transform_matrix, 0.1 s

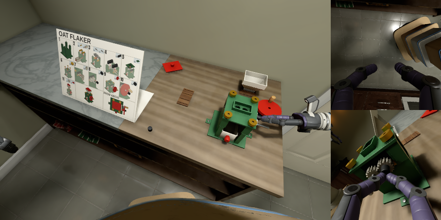R 344 -413 106, 33 92 -23, 65 -40 -65, 0, tips 0 -7 146, 0 8 147. L 270 331 256, 0 0 -100, -41 -91 0, 30, tips 0 24 146, 0 -23 146. Base. Camera 88 -12 572, 59 -7 -80, -13 -99 0
right matrix: 0.684 0.653 0.326 0.344 -0.059 -0.397 0.916 -0.413 0.728 -0.645 -0.233 0.106; gripper: 0.000; thumb: 0.000 -0.007 0.146; index: 0.000 0.008 0.147
left matrix: 0.910 -0.415 0.003 0.270 -0.415 -0.910 -0.002 0.331 0.004 0.000 -1.000 0.256; gripper: 0.030; thumb: 0.000 0.024 0.146; index: 0.000 -0.023 0.146
base: 0.000 0.000 0.000

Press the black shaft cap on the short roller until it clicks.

right matrix: 0.682 0.656 0.324 0.351 -0.057 -0.393 0.918 -0.401 0.729 -0.645 -0.231 0.106; thumb: 0.000 0.002 0.143; index: 0.000 -0.002 0.142
left matrix: 0.910 -0.414 0.004 0.269 -0.414 -0.910 -0.002 0.331 0.004 0.000 -1.000 0.257
